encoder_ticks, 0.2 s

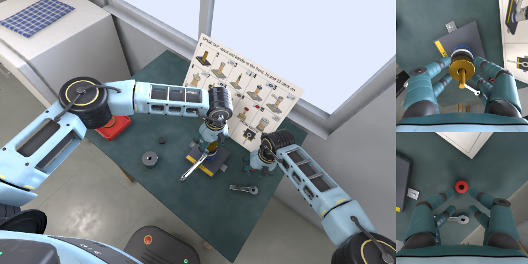R joints 88 40 -106 84 -90 72 -63, 526 -206 36, 0 0 -100, 32 -95 0, 25, tips 19 -21 131, 19 21 131, -19 21 131, -19 -20 131. L joints 92 5 -99 68 -85 82 27, 511 -27 114, 0 -1 -100, 82 -58 0, 37, tips 19 27 130, 19 -27 131, -19 -27 130, -19 27 131. Torso joints 721. Base. Camera 193 -96 757, 46 17 -87, 43 -90 5
3047,2498,836,3006,1023,2866,1326,25,19,-21,131,19,21,131,-19,21,131,-19,-20,131,3091,2103,924,2822,1081,2983,2360,37,19,27,130,19,-27,131,-19,-27,130,-19,27,131,721,0,0,2048

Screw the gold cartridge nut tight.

3049,2499,837,3008,1024,2869,1327,26,19,-21,132,19,21,132,-19,21,131,-19,-21,131,3111,2095,898,2818,1109,2972,2802,38,19,26,130,19,-27,131,-19,-26,130,-19,27,131,719,0,0,2048
